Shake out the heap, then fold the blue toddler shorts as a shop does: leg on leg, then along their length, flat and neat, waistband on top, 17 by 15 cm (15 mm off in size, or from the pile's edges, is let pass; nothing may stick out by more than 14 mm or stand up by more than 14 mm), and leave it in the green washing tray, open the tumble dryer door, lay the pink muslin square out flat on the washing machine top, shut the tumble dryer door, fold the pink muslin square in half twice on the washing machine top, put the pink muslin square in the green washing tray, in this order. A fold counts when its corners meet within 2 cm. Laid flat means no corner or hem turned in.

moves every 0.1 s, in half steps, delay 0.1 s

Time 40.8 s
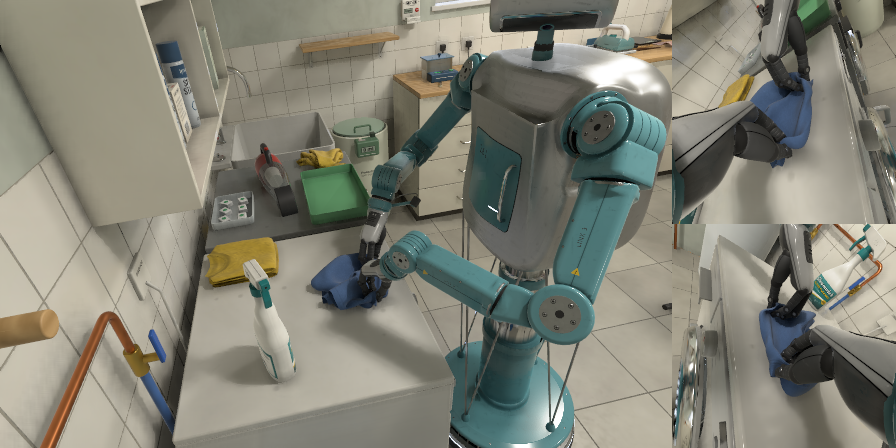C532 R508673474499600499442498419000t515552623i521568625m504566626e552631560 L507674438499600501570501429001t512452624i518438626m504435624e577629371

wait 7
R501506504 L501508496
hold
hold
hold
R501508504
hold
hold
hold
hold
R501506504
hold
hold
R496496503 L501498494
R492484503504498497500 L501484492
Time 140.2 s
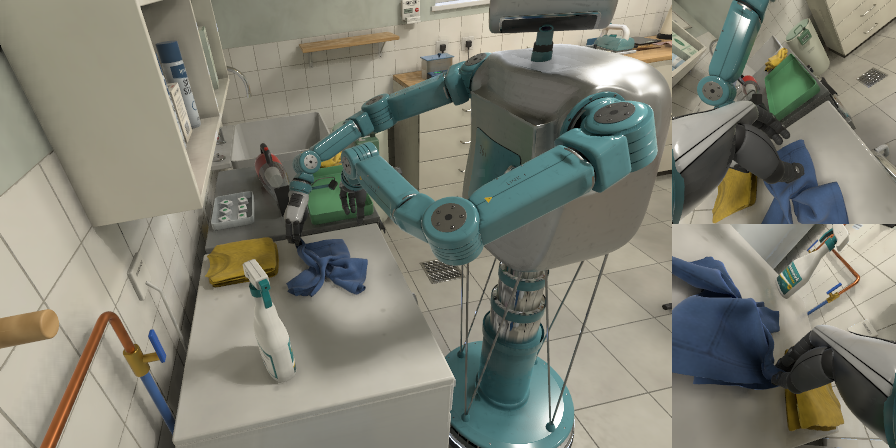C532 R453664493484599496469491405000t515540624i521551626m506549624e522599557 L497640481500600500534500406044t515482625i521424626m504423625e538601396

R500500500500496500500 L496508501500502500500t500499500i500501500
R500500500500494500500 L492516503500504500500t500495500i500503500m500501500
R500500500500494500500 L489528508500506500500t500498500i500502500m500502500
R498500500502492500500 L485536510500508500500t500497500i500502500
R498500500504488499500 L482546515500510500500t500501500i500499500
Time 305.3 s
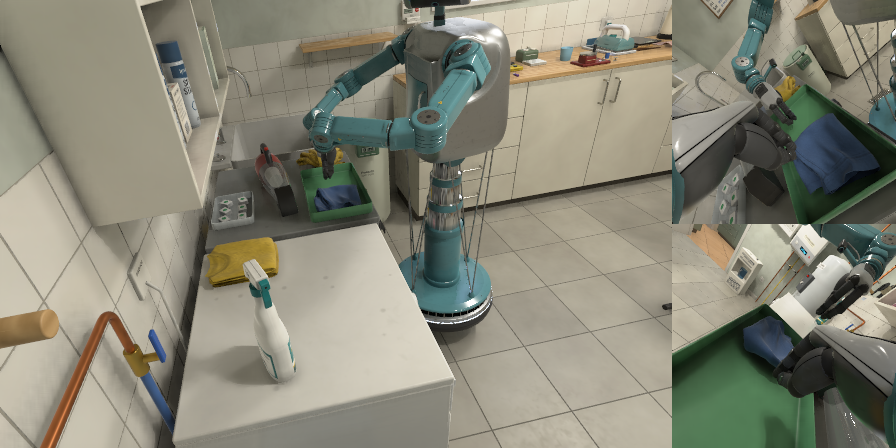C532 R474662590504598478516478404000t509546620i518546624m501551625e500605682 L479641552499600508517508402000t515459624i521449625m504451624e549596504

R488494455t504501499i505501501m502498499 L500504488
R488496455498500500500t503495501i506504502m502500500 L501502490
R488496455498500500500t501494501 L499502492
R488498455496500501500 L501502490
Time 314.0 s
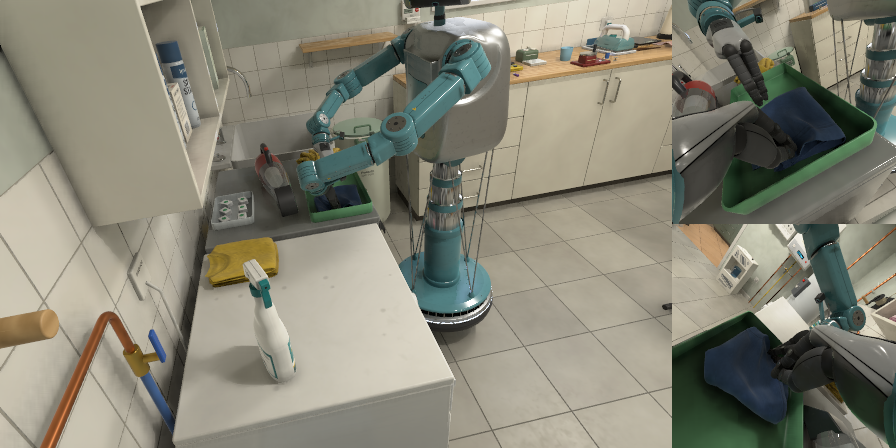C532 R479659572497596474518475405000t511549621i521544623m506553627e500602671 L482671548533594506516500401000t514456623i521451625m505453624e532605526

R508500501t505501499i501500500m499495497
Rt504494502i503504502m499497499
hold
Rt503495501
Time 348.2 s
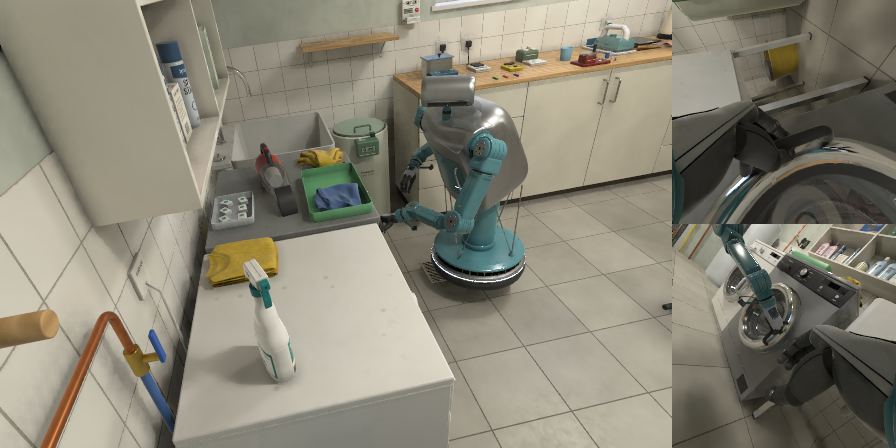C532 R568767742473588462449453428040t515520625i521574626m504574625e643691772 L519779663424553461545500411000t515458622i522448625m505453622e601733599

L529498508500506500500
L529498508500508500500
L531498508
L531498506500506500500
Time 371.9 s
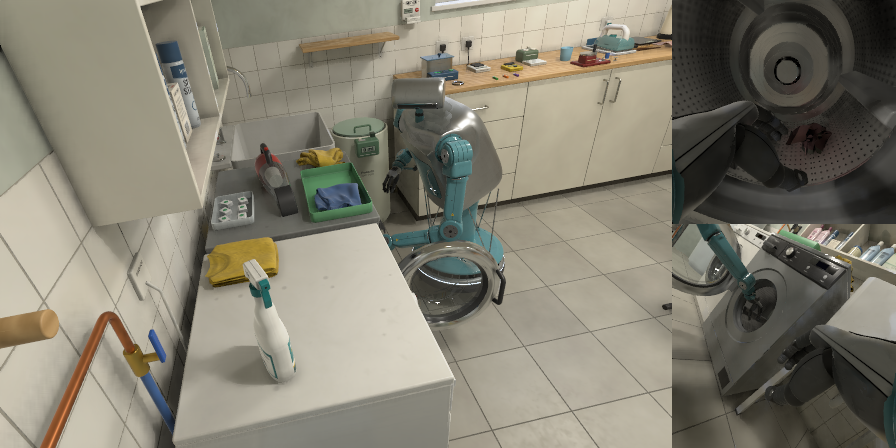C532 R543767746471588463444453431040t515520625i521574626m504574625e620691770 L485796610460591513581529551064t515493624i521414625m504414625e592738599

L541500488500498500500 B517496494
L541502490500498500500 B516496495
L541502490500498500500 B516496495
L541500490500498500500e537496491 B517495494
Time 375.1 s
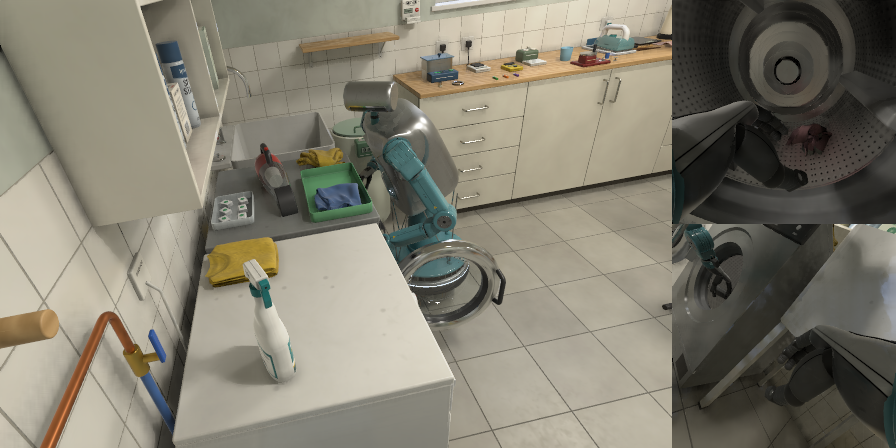C532 R507767754467588467438453437040t515520625i521574626m504574625e586691771 L484796610460590513581528551064t515493624i521414625m504414625e585725601

hold
hold
hold
hold
L496504499502496500500t500493500i500505500m500505500
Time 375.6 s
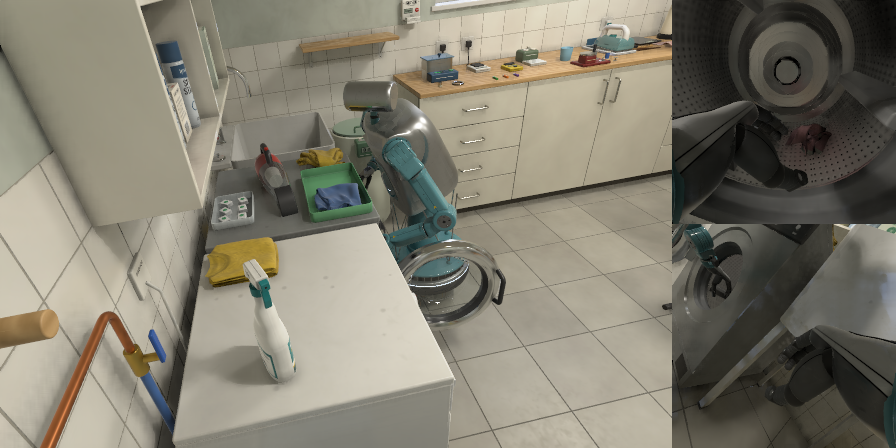C532 R507767755467588467438453437040t515520625i521574626m504574625e586691771 L484796610460591513581528551064t515493624i521414625m504414625e585725601

L493506495506494501500t500487500i500510500m500511500
L489510491508490501500t500487500i500512500m500512500
L485514490512486500500t500489500i500512500m500512500
L478520489514482500500i500504500m500504500
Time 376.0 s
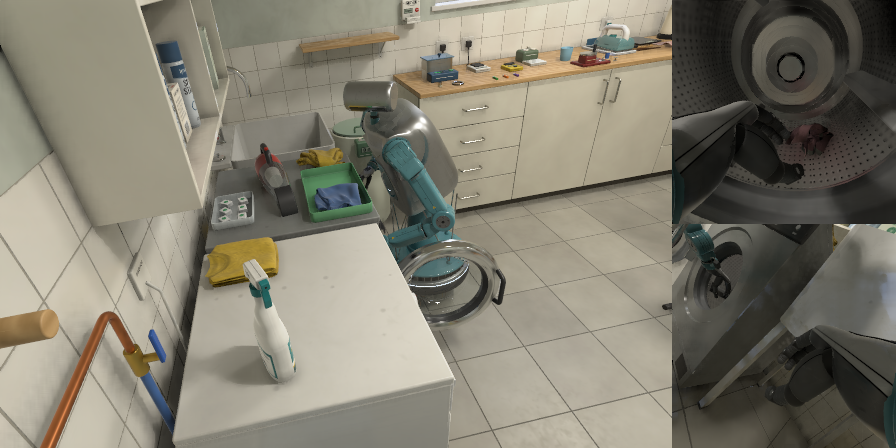C532 R507767755467588467438453437040t515520625i521574626m504574625e586691771 L482798609458590516577525558039t515480624i521426626m504426625e583727603

L476522489516480502500t500494499i500505499m500502499
L478522489516478502500t500502500i500503500m500502500
L480522487516478500500t500498500i500504500m500505500
L478522489518478500500
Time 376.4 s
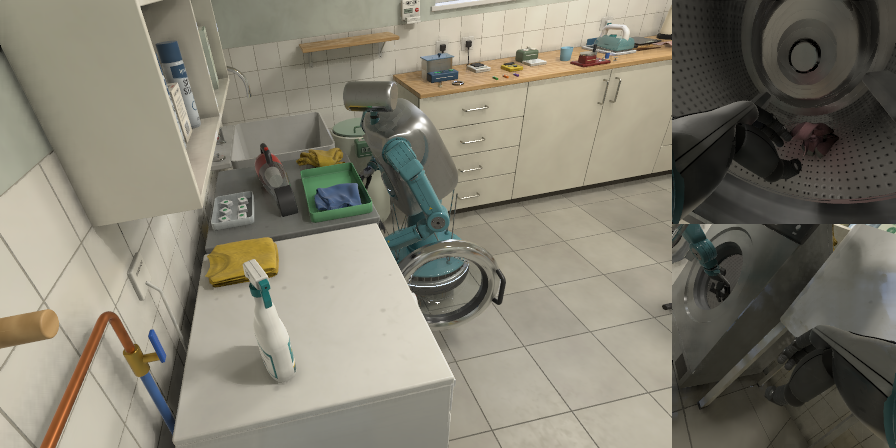C532 R507767755467588467438453437040t515520625i521574626m504574625e586691771 L477803606455587520567518572032t515477624i521431625m504430625e578731608

L478522489518478502500t500497501e472514504
L480522489516480502500t500495499i500505499m500502499e471512494
L480522489516480500500t501485496i499511497m500505498e470510490
L480522489516480500500t500498500i500501500m500501500e469510492
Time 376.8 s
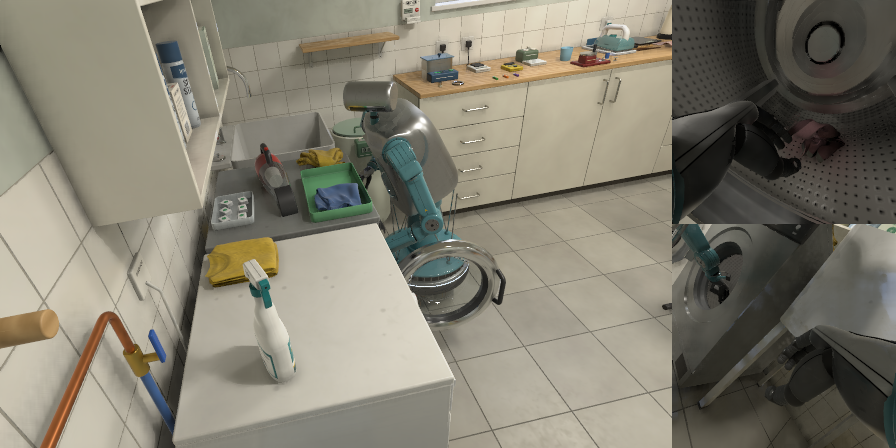C532 R507767754467588467438453437040t515520625i521574626m504574625e586691771 L472807604451584524555509583020t515471623i521437624m504434624e572733608

L478526489514482500500t500503501i500496501m500499501e467512496
L476530487512486502500e463512497
L474534487510490503500e458510491
L474534487510490503500m500499500e454510490
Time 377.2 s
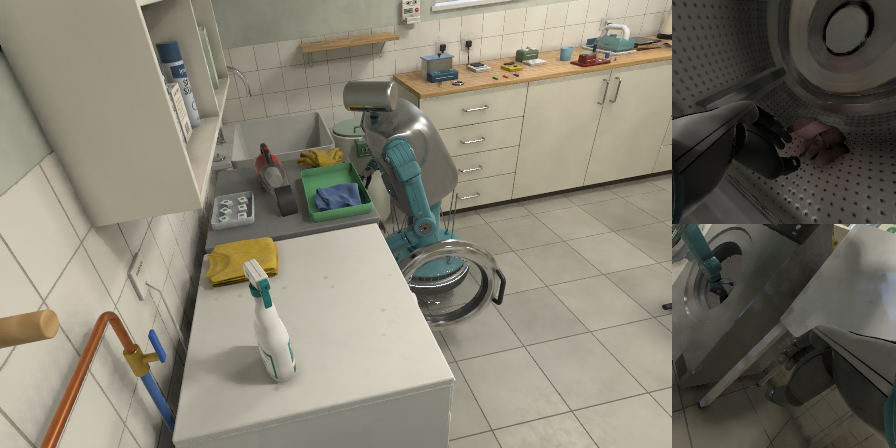C532 R507767755467588467438453437040t515520625i521574626m504574625e586691771 L467813602447581526546501589025t515473624i521433625m504433625e564736607

L474536487510490501500e453510492
L476534487508492501500e456508500
L478530489506494501500
L485522492506494501500
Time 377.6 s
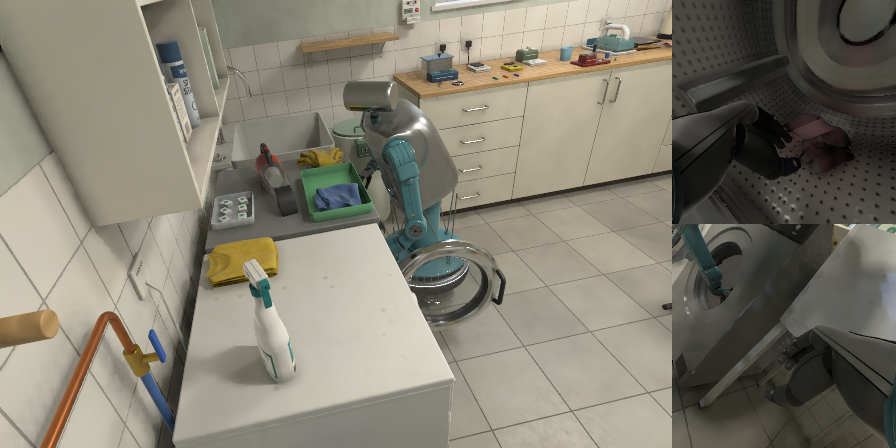C532 R507767755467588467438453437040t515520625i521574626m504574625e586691771 L462820599444578528540496591025t515473624i521433625m504433625e555737607

L492516497
L496508499502498500500
hold
hold
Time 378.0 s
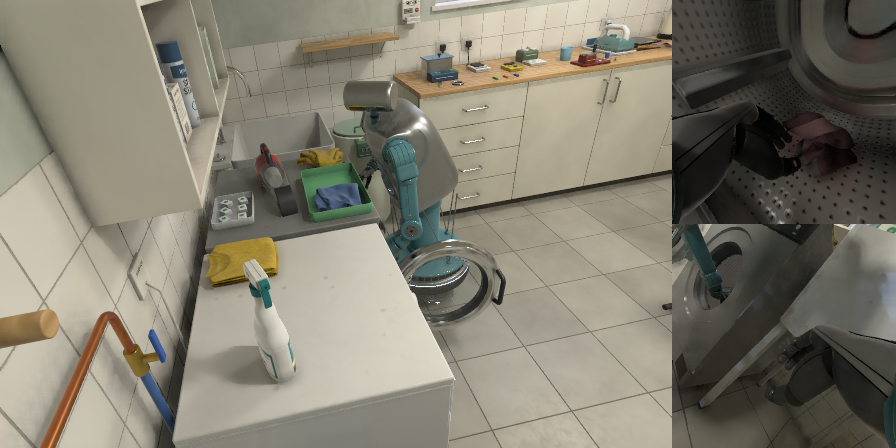C532 R507767755467588467438453437040t515520625i521574626m504574625e586691771 L461822599444577529538494592026t515473624i521433625m504433625e552738608

hold
Le502502512
Le503504534
Le499504551
Le495502553
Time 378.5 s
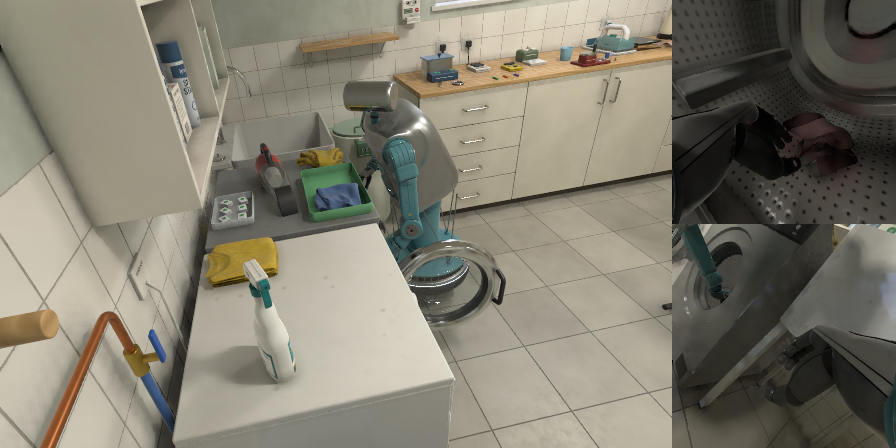C532 R507767754467588467438453437040t515520625i521574626m504574625e586691771 L461822599444578529538494592026t515473624i521433625m504433625e552739614

Le492502547
Le491500542
Le490500534
Le492500527
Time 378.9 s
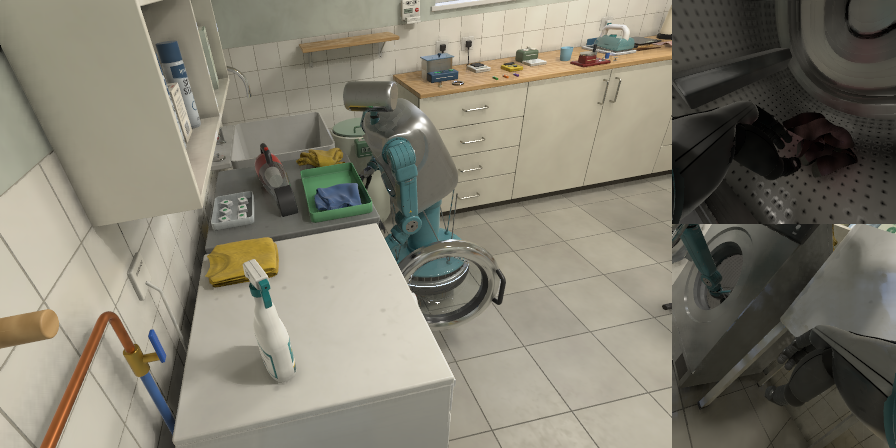C532 R507767755467588467438453437040t515520625i521574626m504574625e586691771 L461822599444578529538494592026t515473624i521433625m504433625e551739623

hold
Le492498517
hold
Le492498517
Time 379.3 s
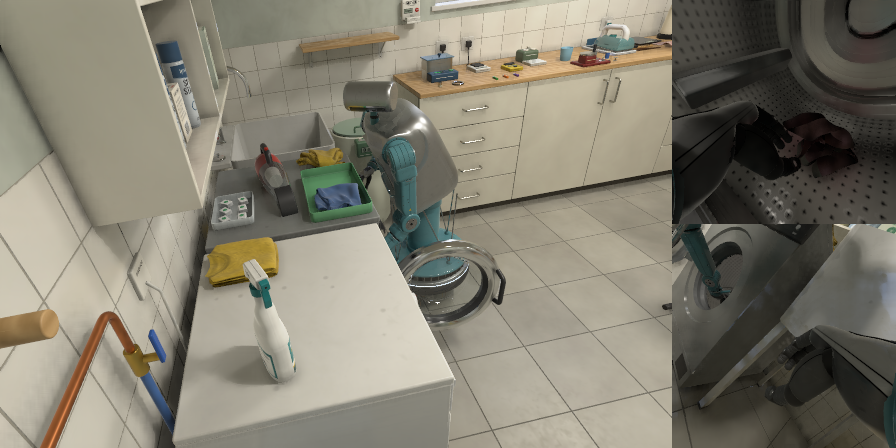C532 R507767754467588467438453437040t515520625i521574626m504574625e586691771 L461822599444577529538494592026t515473624i521433625m504433625e550738626

hold
Le494500513
L500502500
L498504500
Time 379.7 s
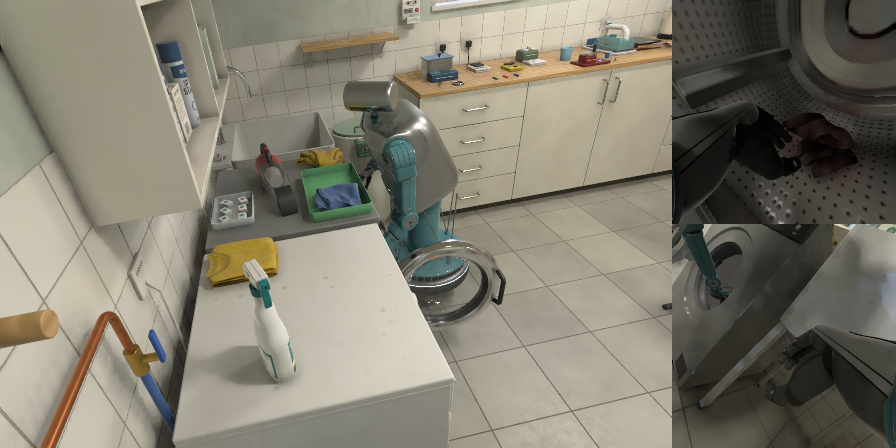C532 R507767754467588467438453437040t515520625i521574626m504574625e586691771 L461822599444577529538494592026t515473624i521433625m504433625e548738628

L496506499
L494506497
L492508497
L492508497
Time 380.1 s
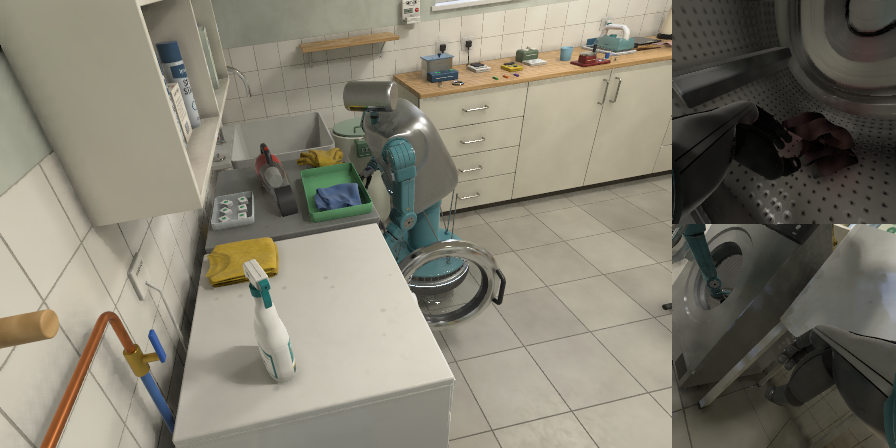C532 R507767755467588467438453437040t515520625i521574626m504574625e586691771 L460823598444578529538494592026t515473624i521433625m504433625e546738628

L492508497
L494510497
L492510499
L494510499
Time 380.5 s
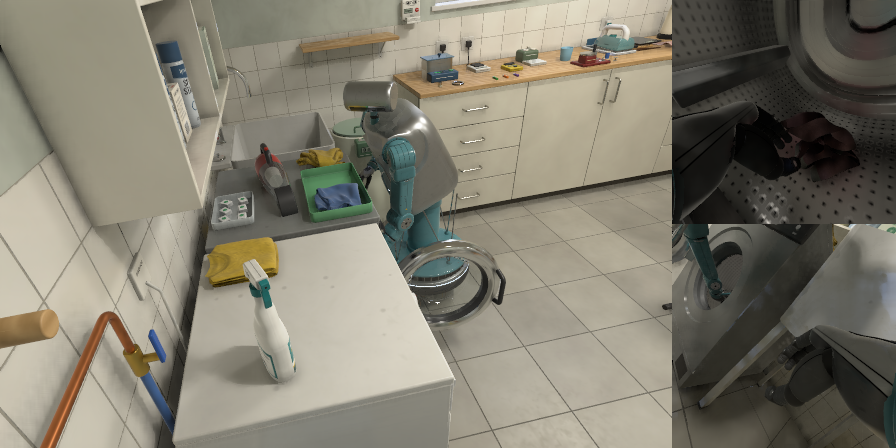C532 R507767755467588467438453437040t515520625i521574626m504574625e586691771 L458825598444578529538494592026t515473624i521433625m504433625e542739627

L492508499
L494510497
L494510499
L496510499
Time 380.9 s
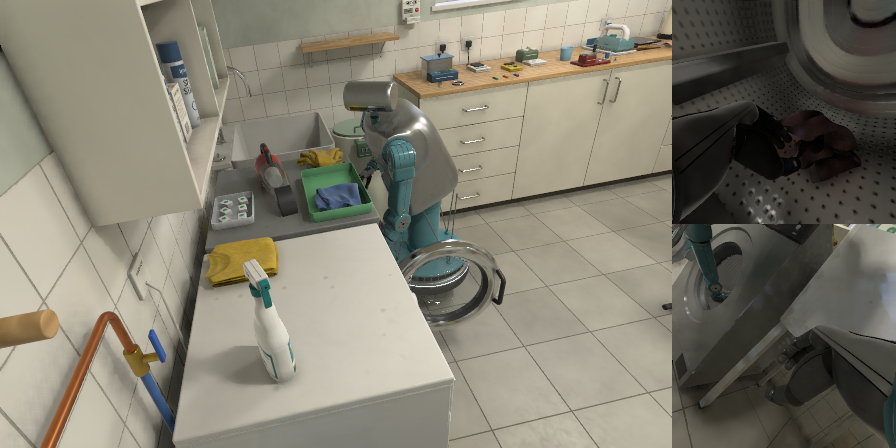C532 R507767755467588467438453437040t515520625i521574626m504574625e586691771 L456827597444577529538494592026t515473624i521433625m504433625e539738626

L496512501
L494510499
L496512501
L496510501
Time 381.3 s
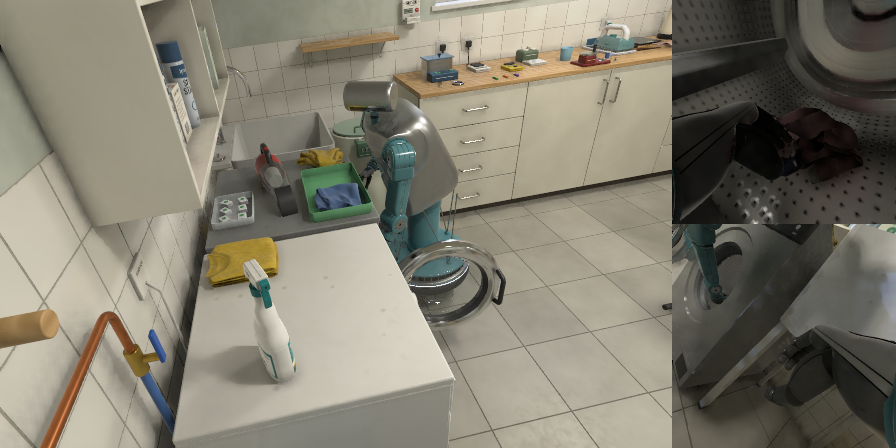C532 R507767755467588467438453437040t515520625i521574626m504574625e586691771 L455830597444578529538494592026t515473624i521433625m504433625e535738625

L498508500
L498504500
L500502500
hold
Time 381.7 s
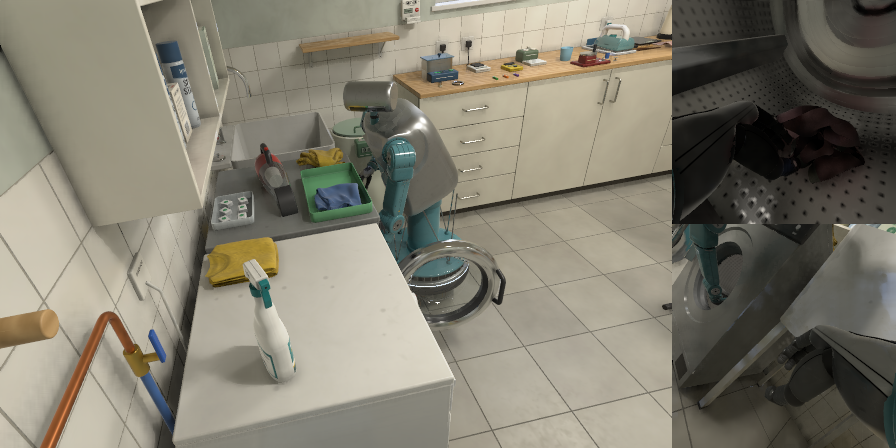C532 R507767755467588467438453437040t515520625i521574626m504574625e586691771 L455831597444578529538494592026t515473624i521433625m504433625e533738624

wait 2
Lt500496500i500504500m500504500
Li500505500m500505500
Lt500496500i500505500
Lt500496500i500505500m500505500
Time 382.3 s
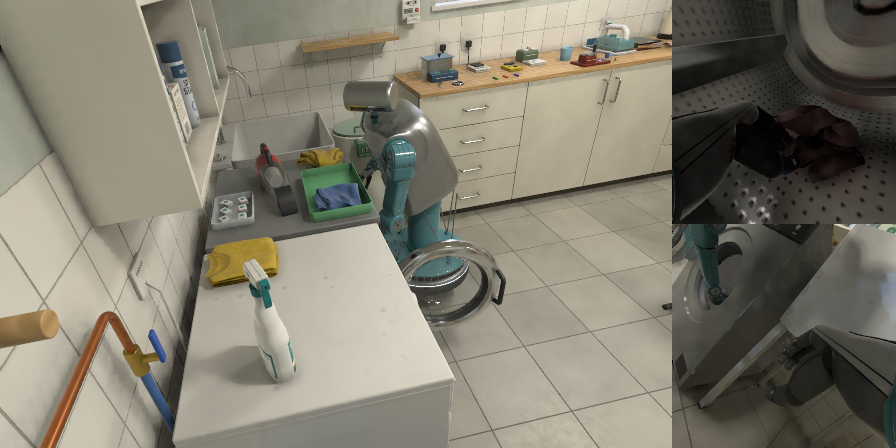C532 R507767755467588467438453437040t515520625i521574626m504574625e586691771 L455831597444578529538494592018t515470624i521437625m504437625e533738624

Li500505500m500505500
Lt500497500i500505500m500505500
Lt500496500i500505500m500505500
Li500505500m500505500
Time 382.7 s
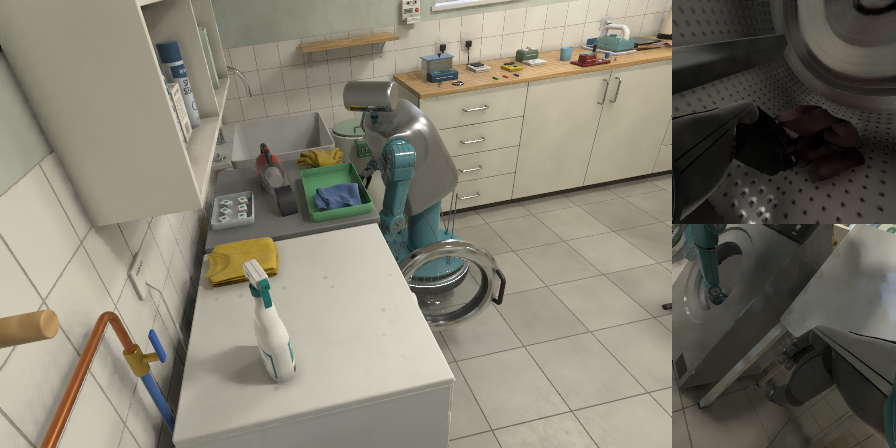C532 R507767755467588467438453437040t515520625i521574626m504574625e586691771 L455831597444578529538494592008t516466624i521443626m504443625e533738624

Lt499496500i500506500m500505500
Lt499496500i500506500m500505500
Lt500496500i500506499m500505500
Lt500496500i500506498m500505500
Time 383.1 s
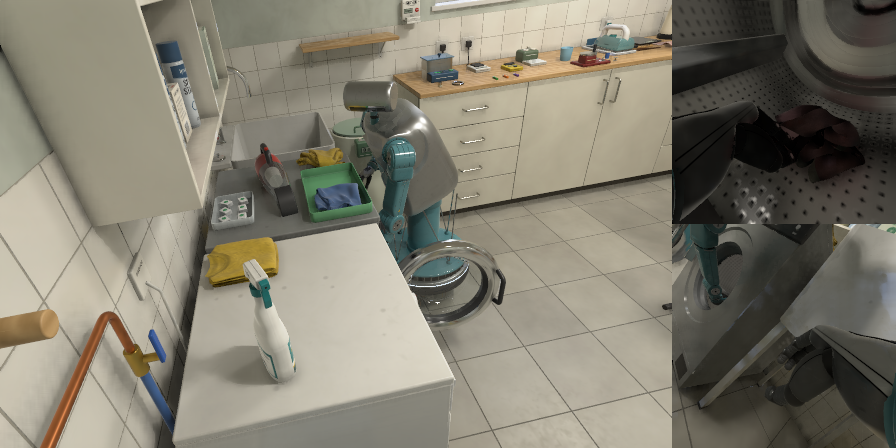C532 R507767755467588467438453437040t515520625i521574626m504574625e586691771 L455831597444578529538494592000t515462624i521449626m504449625e533738624

Lt500495500m500505500
Lt500494500
Lt501494498i499503499m500502499
Lt502482493i498512495m501506496
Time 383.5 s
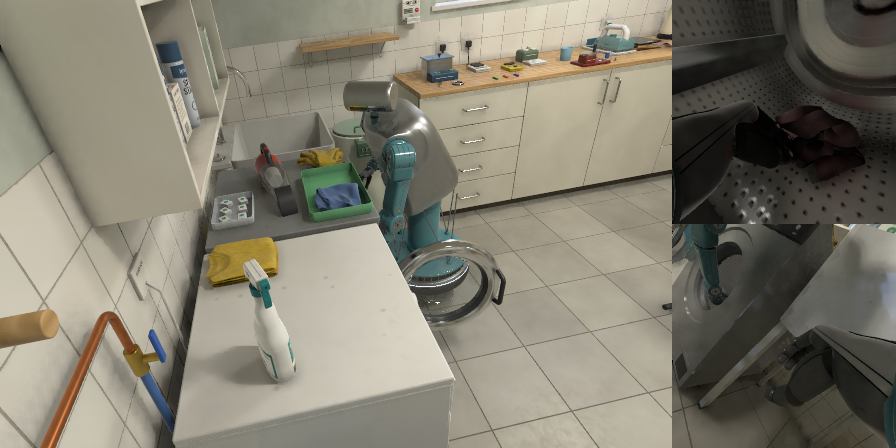C532 R507767755467588467438453437040t515520625i521574626m504574625e586691771 L455831597444578529538494592000t514461626i522450625m504452626e533738624

Lt504470486i497519491m501510494
Lt505465483i497523489m501512494
Lm500511494
L500502502
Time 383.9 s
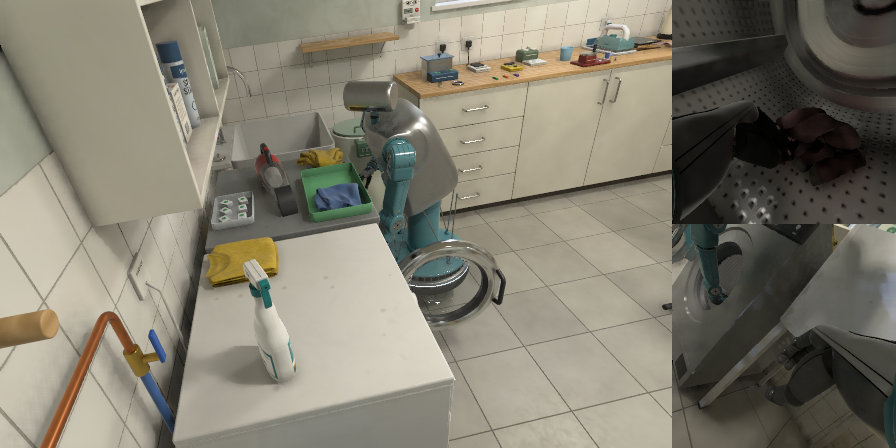C532 R507767755467588467438453437040t515520625i521574626m504574625e586691771 L455831597444578528538494592000t512457624i521453624m504452626e533738624

Lm501513492
Lt506474488i497516492m500512493
Lt505481493i498512495m500510495
Lt505483493i498511495m501508495
Lt504488495i498508496m500505497
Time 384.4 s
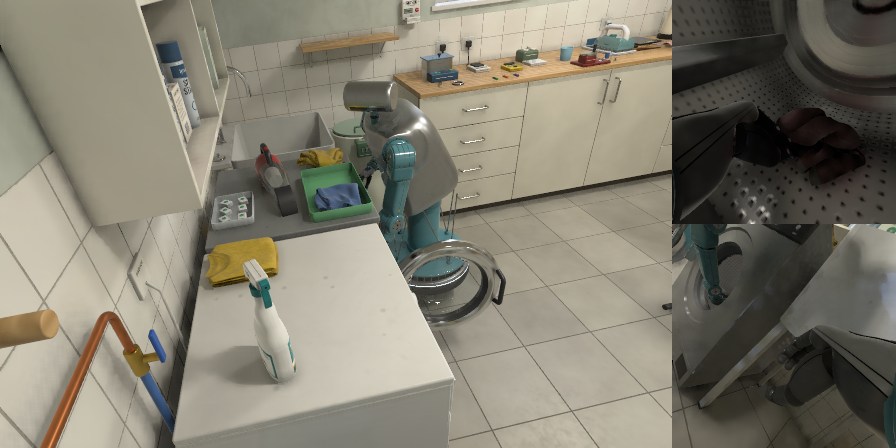C532 R507767755467588467438453437040t515520625i521574626m504574625e586691771 L455831598444578529538494592000t512454623i522454624m504453626e533738624

hold
hold
hold
Lt505486495i498510495m502507496
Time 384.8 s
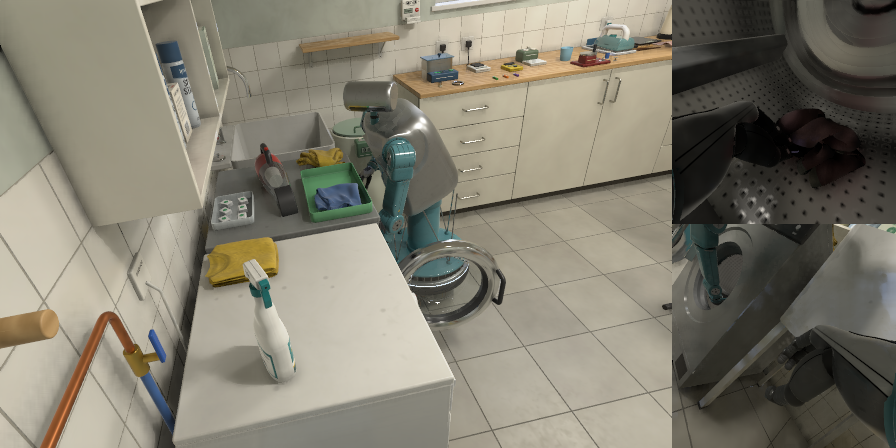C532 R507767755467588467438453437040t515520625i521574626m504574625e586691771 L455831597444578529538494592000t512454623i522453624m503452626e533738624

hold
Li497511495m501508496
Lt503485494
hold
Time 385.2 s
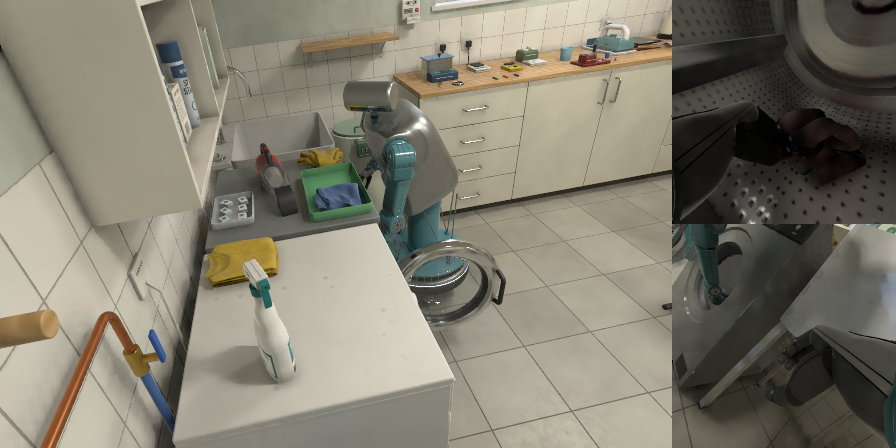C532 R507767755467588466438453437040t515520625i521574626m504574625e586691771 L455831597444578528538494592000t512453623i521452625m503452626e533738624

Lt505481492i497516493m502510495
Lt507479489i498518491m503511494
Lt507476487i497519490e503500492
Lt507474486i496519490m503512493
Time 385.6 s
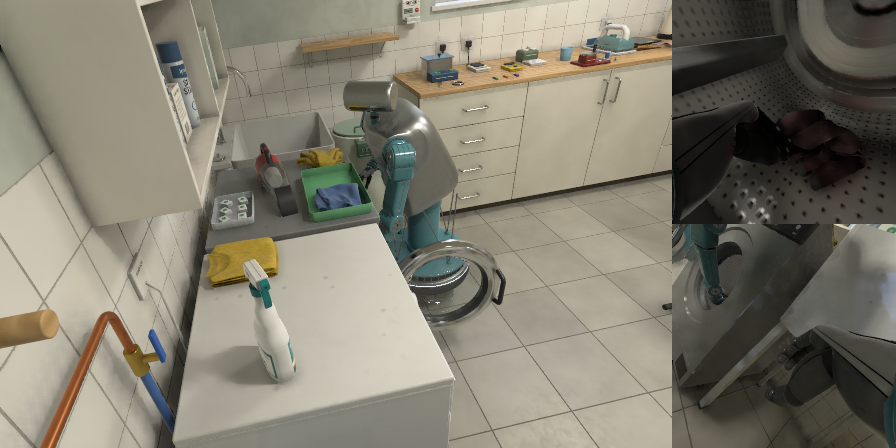C532 R507767755467588466438453437040t515520625i521574626m504574625e586691771 L455831597444577528538494592000t512452622i521455624m503452626e533738623

hold
Le505502489
Lm501513492
Lt506476487i497516491
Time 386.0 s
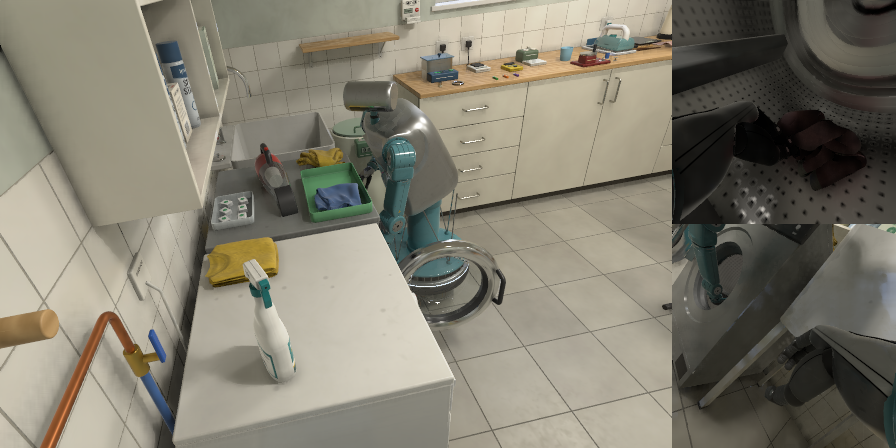C532 R507767755467588467438453437040t515520625i521574626m504574625e586691771 L455831597444578528538494592000t512452622i521456623m504451627e534738622

Le505502489
Lt507475486i497516491
Le506502487
hold
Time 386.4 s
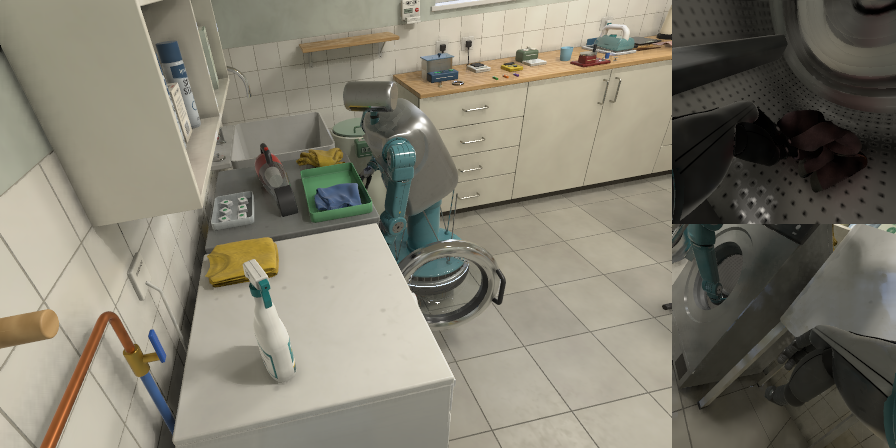C532 R507767755467588466438453437040t515520625i521574626m504574625e586691771 L455831597444578528538494592000t511451622i521459622m503450626e535738620

Le504500485
hold
Le506500481
Le507500477
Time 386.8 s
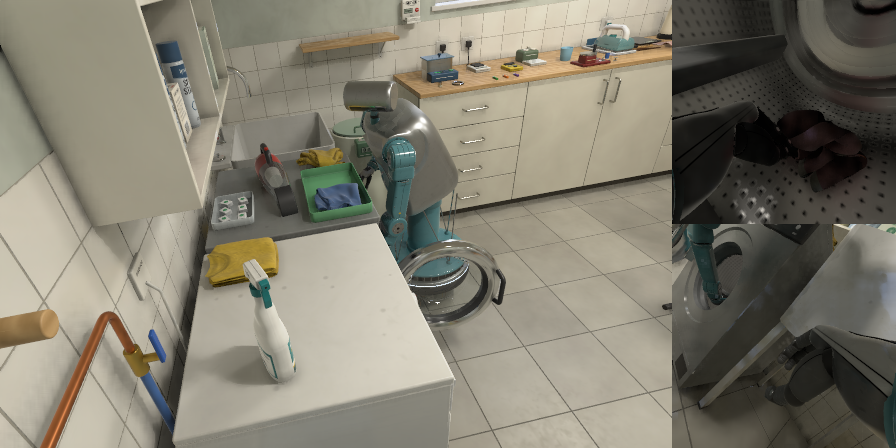C532 R507767755467588466438453437040t515520625i521574626m504574625e586691771 L455831597444578528538494592000t511451622i521459622m503450626e536738617

Le505500475
Le503500475
Le502498471
Le500498470
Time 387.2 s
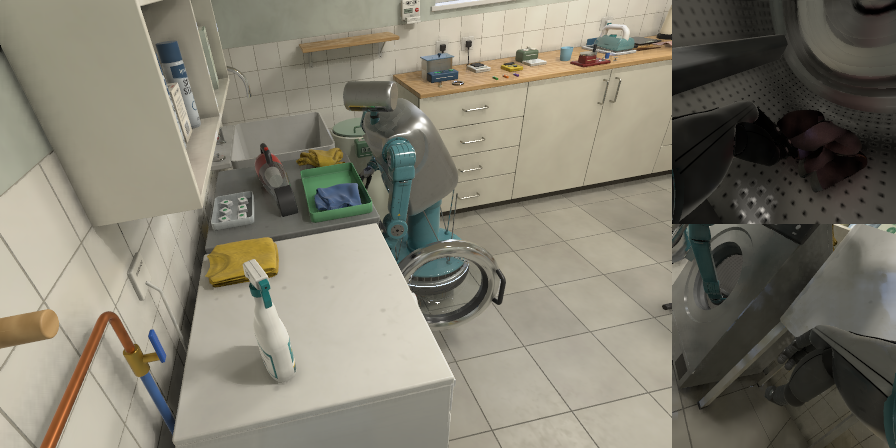C532 R507767755467588466438453437040t515520625i521574626m504574625e586691771 L455831597444578528538494592000t511451622i521459622m503450626e537738612

Le498496468
Le496496468
L502496502
L504490501
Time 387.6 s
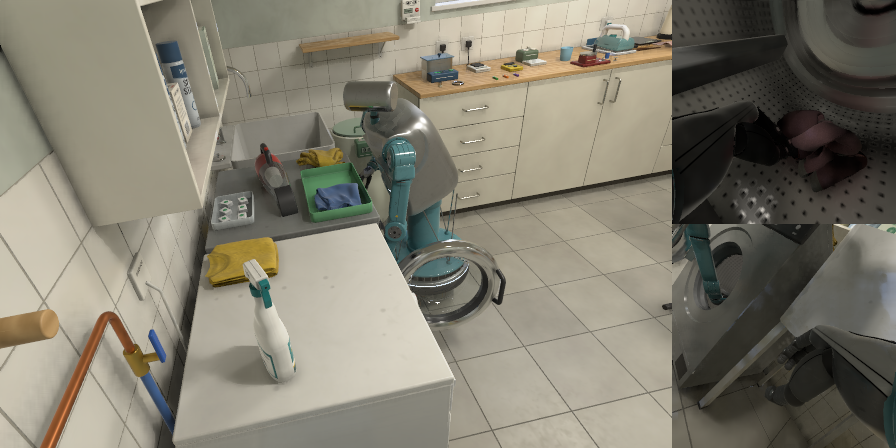C532 R507767754467588467438453437040t515520625i521574626m504574625e586691771 L455831597444578528538494592000t511451622i521459622m503450626e537738607

L506478501t507477488i498513493m502514493
L510470503t506484493i499508496m502511495
L517464504t505491497i499504498m501509496
L519460506e554496483
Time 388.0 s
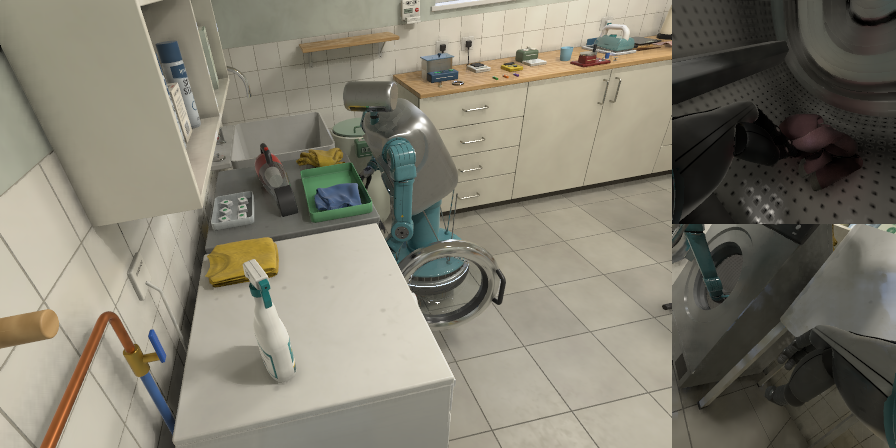C532 R507767755467588466438453437040t515520625i521574626m504574625e586691771 L457825598444578529538494592000t511451622i520458623m504449628e546738607

L521460505496504501500t506488495i499506497m501511494
L521460509494506499500t507485493i499508496m503512494
L524460511492508499500t508482491i499511494m503513493
L524462511492508499500t508484493i500508496m501513493
